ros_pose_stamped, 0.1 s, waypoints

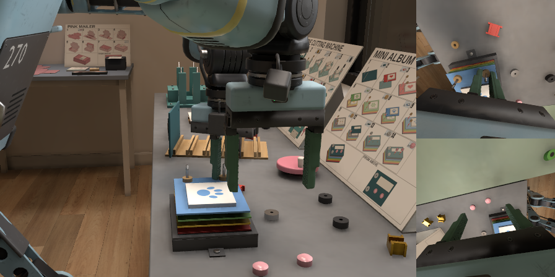R 496 -323 144, 0 -1 -100, -100 -3 0, 87. L 462 -97 70, -3 -6 -100, 91 -42 0, 16. Base. Camera 373 -842 348, 8 96 -27, 100 -8 0
right_pose: {position: {x: 0.4959, y: -0.3234, z: 0.1443}, orientation: {x: 0.717, y: -0.697, z: 0.003, w: 0.001}}
right_gripper: {position: 0.0868}
left_pose: {position: {x: 0.4623, y: -0.0969, z: 0.0699}, orientation: {x: 0.842, y: 0.538, z: -0.028, w: 0.020}}
left_gripper: {position: 0.0158}
base: {forward: 0.0000, left: 0.0000, turn_left: 0.000}

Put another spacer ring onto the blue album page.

right_pose: {position: {x: 0.4961, y: -0.3235, z: 0.1441}, orientation: {x: 0.717, y: -0.697, z: 0.004, w: 0.001}}
left_pose: {position: {x: 0.4625, y: -0.0970, z: 0.0698}, orientation: {x: 0.842, y: 0.539, z: -0.028, w: 0.020}}
left_gripper: {position: 0.0000}
base: {forward: 0.0002, left: 0.0004, turn_left: 0.000}
